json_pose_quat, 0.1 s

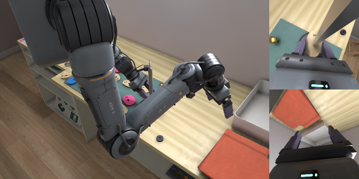R 469 -215 286, 34 0 -94, 0 100 0, 94. L 343 138 99, 45 -48 -75, -73 -69 0, 53. Base. Camera -22 -716 948, 24 72 -65, 93 -37 -7
{"right": {"position": [0.469, -0.215, 0.286], "rotation": [0.174, 0.001, 0.985, -0.001], "gripper": 0.094}, "left": {"position": [0.343, 0.138, 0.099], "rotation": [0.139, 0.860, -0.370, 0.323], "gripper": 0.053}, "base": [0.000, 0.000, 0.000]}

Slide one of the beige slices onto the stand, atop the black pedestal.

{"left": {"position": [0.343, 0.139, 0.098], "rotation": [0.138, 0.861, -0.370, 0.321], "gripper": 0.068}}
